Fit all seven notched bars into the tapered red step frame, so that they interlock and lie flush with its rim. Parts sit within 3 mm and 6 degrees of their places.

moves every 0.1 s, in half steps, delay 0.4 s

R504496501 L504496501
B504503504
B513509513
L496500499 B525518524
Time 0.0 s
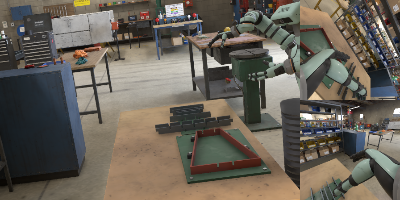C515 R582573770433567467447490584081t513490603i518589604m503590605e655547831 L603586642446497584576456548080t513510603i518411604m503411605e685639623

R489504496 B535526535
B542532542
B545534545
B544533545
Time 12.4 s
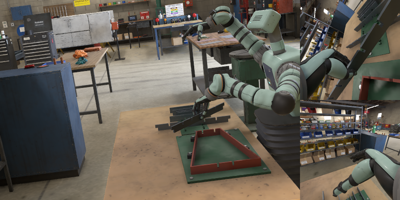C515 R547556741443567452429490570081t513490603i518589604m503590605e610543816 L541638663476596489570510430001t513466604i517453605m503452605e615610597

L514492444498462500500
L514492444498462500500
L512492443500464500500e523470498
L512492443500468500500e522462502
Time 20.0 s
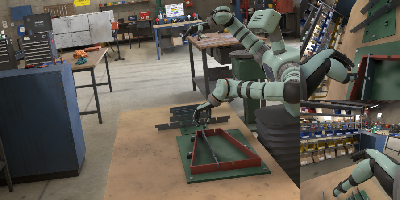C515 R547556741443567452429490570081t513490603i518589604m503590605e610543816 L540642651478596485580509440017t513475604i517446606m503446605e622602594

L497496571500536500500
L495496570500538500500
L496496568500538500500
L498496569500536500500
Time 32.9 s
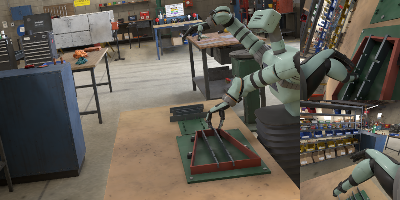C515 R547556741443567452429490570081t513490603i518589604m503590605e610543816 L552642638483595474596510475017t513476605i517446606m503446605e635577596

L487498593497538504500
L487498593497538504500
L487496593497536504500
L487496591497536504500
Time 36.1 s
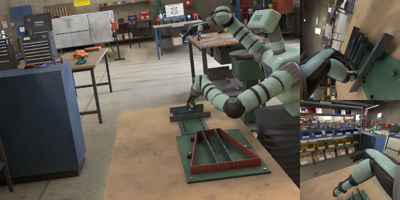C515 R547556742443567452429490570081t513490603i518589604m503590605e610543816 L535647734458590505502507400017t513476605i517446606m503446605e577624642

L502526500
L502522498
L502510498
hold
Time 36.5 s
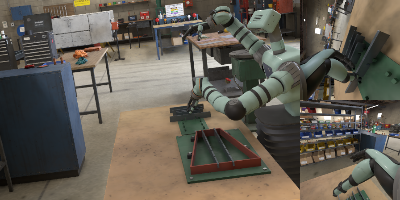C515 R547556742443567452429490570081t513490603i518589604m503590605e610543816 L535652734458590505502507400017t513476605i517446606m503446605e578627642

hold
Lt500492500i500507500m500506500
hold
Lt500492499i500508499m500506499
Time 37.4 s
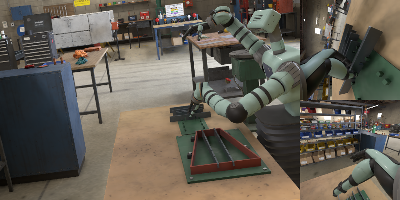C515 R547556742443567452429490570081t513490603i518589604m503590605e610543816 L535656734458590505502507400004t513469605i517452606m503452606e579630642

Li499511495
L502488498
L502474500
L504454501
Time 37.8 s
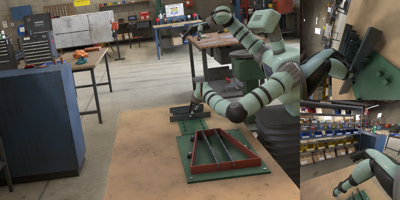C515 R547556742443567452429490570081t513490603i518589604m503590605e610543816 L535657734458590505502507400001t513467604i518454605m504453605e579630642

L504438499
L505432483
L508436457
L509452428
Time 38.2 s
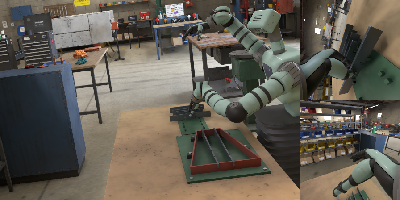C515 R547556742443567452429490570081t513490603i518589604m503590605e610543816 L535656734458590505502507400001t513467604i517454605m504453605e579629642

L511476406e534492425
L511492394
L512498390498500500500
L512498390
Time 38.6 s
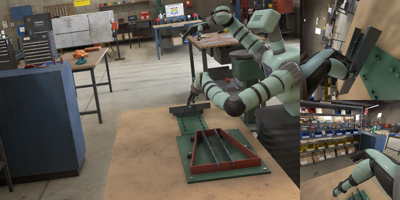C515 R547556742443567452429490570081t513490603i518589604m503590605e610543816 L536642730457590505502507400001t513467604i517453605m504453605e578621638

L514496393
L513496395
L513498395
L512498392
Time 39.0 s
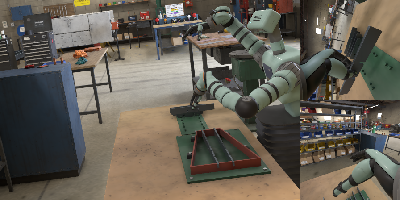C515 R547556741443567452429490570081t513490603i518589604m503590605e610543816 L538639708457590505502507400001t513467604i517454605m504453605e587619620

L512496390498500500500
L512496392
L514498393e562478471
L514498393
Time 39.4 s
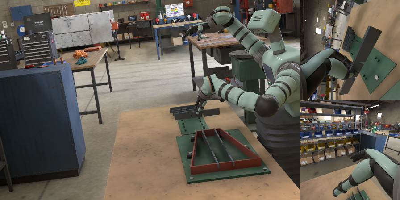C515 R547556741443567452429490570081t513490603i518589604m503590605e610543816 L540639685457590505502507400001t513467604i517453605m504453605e603614605

L514496393
L514496393
L512496392496500499500
L514498393
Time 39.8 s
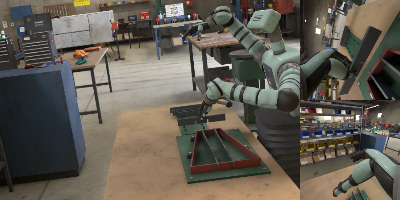C515 R547556741443567452429490570081t513490603i518589604m503590605e610543816 L543639661457590505502506400001t513467604i517453605m504453605e619608595

L514498393
L514496393e517520497
L514496393e508536499
L516498393e498534502
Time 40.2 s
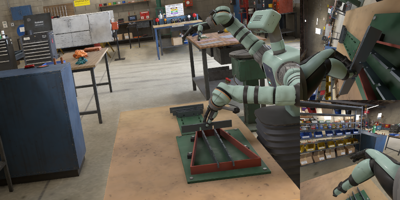C515 R547556741443567452429490570081t513490603i518589604m503590605e610543816 L545639638457590505501506400001t513467604i517453605m504453605e631604592

L516498393e489530504
L513498397e478530508
L512506403496498499500e470524509
L511512419e468520510
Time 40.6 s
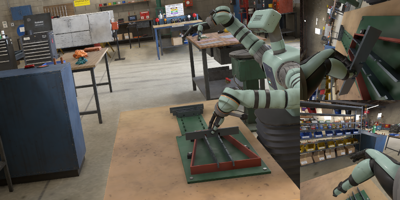C515 R547556741443567452429490570081t513490603i518589604m503590605e610543816 L547639614457590505501506400001t513467604i517453605m504453605e636608591

L510516445e472518509
L507512471
L506504489
hold
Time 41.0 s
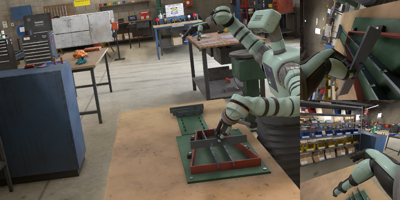C515 R547556741443567452429490570081t513490603i518589604m503590605e610543816 L549640591457590504501506400001t513467604i517453605m504453605e632614592

hold
hold
hold
hold
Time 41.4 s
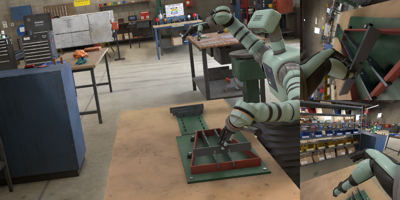C515 R547556741443567452429490570081t513490603i518589604m503590605e610543816 L550643583457590504502505400001t513467604i517453605m504453605e629616593

L503494505
hold
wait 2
L504500503500502500500
L504504503500504500500
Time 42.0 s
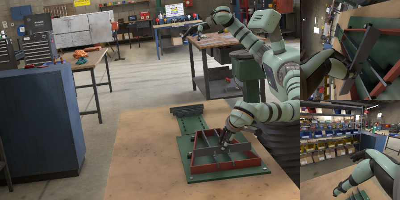C515 R547556741443567452429490570081t513490603i518589604m503590605e610543816 L550644583457590503502504400001t513467604i517453605m504453605e629616593

L503506505
L503506505500502500500
L504508503
L504508503
L503512505
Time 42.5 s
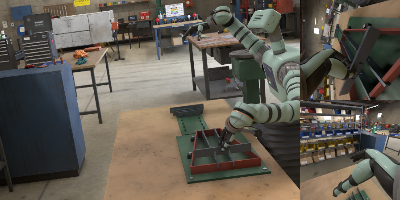C515 R547556741443567452429490570081t513490603i518589604m503590605e610543816 L550645583458591504501505400001t513467604i517453605m504453605e628617593

L503516505
L503510507
L504502511
L503498515
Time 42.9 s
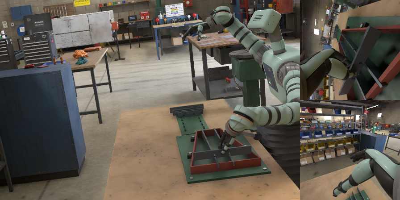C515 R547556741443567452429490570081t513490603i518589604m503590605e610543816 L550647583458591504500505400001t513467604i517453605m504453605e628618594

L503498515
L504500511500502500500
L503504505
L502506500
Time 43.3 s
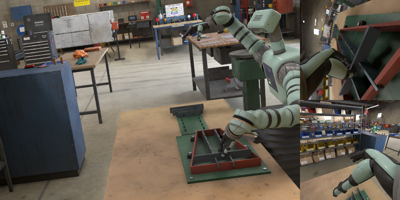C515 R547556741443567452429490570081t513490603i518589604m503590605e610543816 L550651584458591504500505400001t513467604i517454605m504453605e629620594

L504506503
L504504503
L504502503
hold
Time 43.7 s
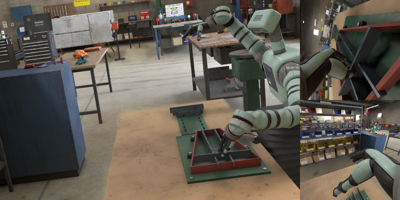C515 R547556741443567452429490570081t513490603i518589604m503590605e610543816 L550652586458591505499505400001t513467604i517454605m504453605e629622594

L504496503
hold
hold
L504496503t501492497i500506498m500503499
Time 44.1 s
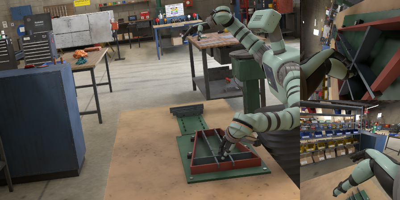C515 R547556741443567452429490570081t513490603i518589604m503590605e610543816 L550655586458591505499505400001t513467604i517454605m504453605e629623594

Lt501500500i500501500m500501500
Lt500501500i500499500m500499500
Lt500501500i500498500m500498500
Lt500501500i500498500m500497500
Lt500502500i500497500m500497500
Lt500506500i500495500m500496500
L502496502t500505500
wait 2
L504486503
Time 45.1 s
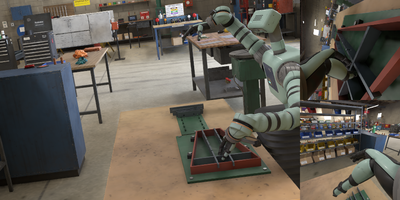C515 R547556741443567452429490570081t513490603i518589604m503590605e610543816 L550655586458591505499505400007t513470605i518451605m504450605e629623594

L504466503
L502448513
L500434535
L497444562
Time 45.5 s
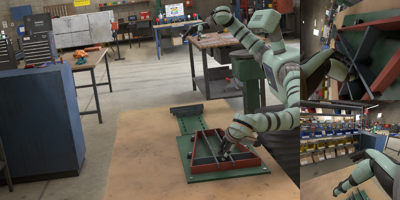C515 R547556741443567452429490570081t513490603i518589604m503590605e610543816 L550655586458591505499505400015t513474605i518447605m504447605e629623594

L495470591
L495490607
L494496611502498502500
L494496611
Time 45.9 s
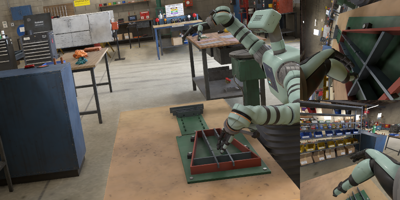C515 R547556741443567452429490570081t513490603i518589604m503590605e610543816 L550645589458591504499504400015t513475605i518446605m504447605e630618593

L493498613
L493498615
L493496613
L493496613
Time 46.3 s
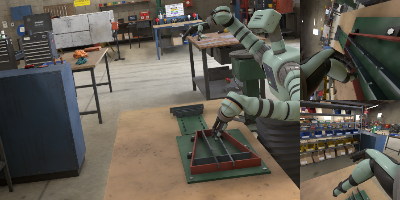C515 R547556741443567452429490570081t513490603i518589604m503590605e610543816 L548642611458591503500504400015t513475605i518446605m504447605e633621593

L493496613504500503500
L493496613
L493496613
L493496615e437520533
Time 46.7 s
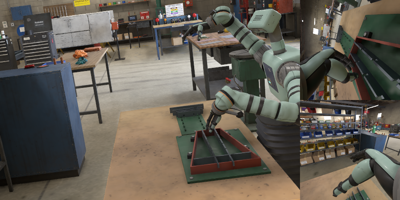C515 R547556741443567452429490570081t513490603i518589604m503590605e610543816 L546642635457590503500504400015t513475605i518446605m504447605e630623594

L493496615e432524540
L493494615e428522548
L493494613504500503500
L493496613
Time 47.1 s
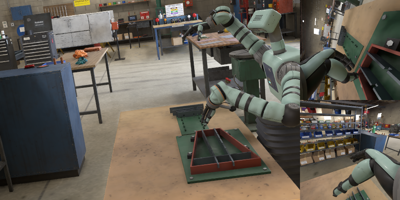C515 R547556741443567452429490570081t513490603i518589604m503590605e610543816 L544642659457590504501504400015t513475605i518446605m504447605e620625598

L493496615
L493496615
L493496615e436516584
L493496613502500502500e441516591
